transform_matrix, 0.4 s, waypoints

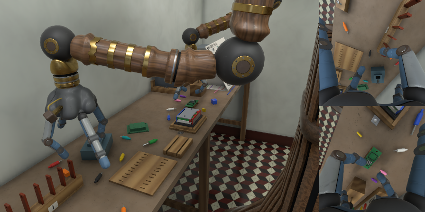R 484 -313 79, -1 0 -100, 99 -15 -1, 50, tips 0 -35 164, 146 0 158, 0 35 165, -145 0 158. L 523 419 159, 1 0 -100, 36 93 0, 71, tips 0 45 179, 146 0 158, 0 -45 179, -144 0 160. Base. Camera 35 820 513, 46 -80 -39, -88 -47 -5
right matrix: 0.150 0.989 -0.006 0.484 0.989 -0.150 0.005 -0.313 0.004 -0.006 -1.000 0.079; gripper: 0.050; thumb: 0.000 -0.035 0.164; index: 0.146 0.000 0.158; middle: 0.000 0.035 0.165; ring: -0.145 0.000 0.158
left matrix: -0.933 0.360 0.006 0.523 0.360 0.933 -0.004 0.419 -0.007 -0.001 -1.000 0.159; gripper: 0.071; thumb: 0.000 0.045 0.179; index: 0.146 0.000 0.158; middle: 0.000 -0.045 0.179; ring: -0.144 0.000 0.160
base: 0.000 0.000 0.000

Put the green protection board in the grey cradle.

right matrix: 0.162 0.987 0.000 0.485 0.987 -0.162 0.003 -0.318 0.003 0.000 -1.000 0.056; index: 0.146 0.000 0.157; ring: -0.147 0.000 0.157
left matrix: -0.933 0.360 0.006 0.523 0.360 0.933 -0.004 0.419 -0.007 -0.001 -1.000 0.158; middle: 0.000 -0.046 0.179; ring: -0.147 0.000 0.156
